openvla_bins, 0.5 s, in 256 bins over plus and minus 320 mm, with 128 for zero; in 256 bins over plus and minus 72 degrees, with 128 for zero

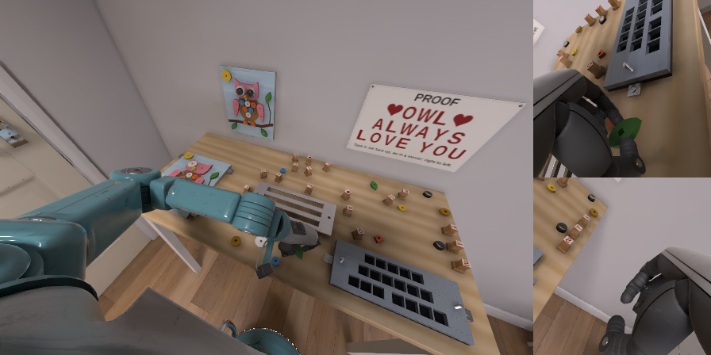R 531 274 227, 0 70 72, 54 -61 58, 9, tips 18 29 106, 18 64 108, 7 43 74. L 83 198 475, 0 69 72, -97 17 -15, 8, tips 18 -30 106, 18 -63 108, 7 -43 64. Base. Head 23 46. Camera 520, 0 -70 -72

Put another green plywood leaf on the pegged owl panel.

128 128 128 128 128 128 25 128 128 128 128 128 128 128 128 128 79 107 138 127 126 127 0 128 128 128 128 128 128 128 128 128 128 128 128 128 128
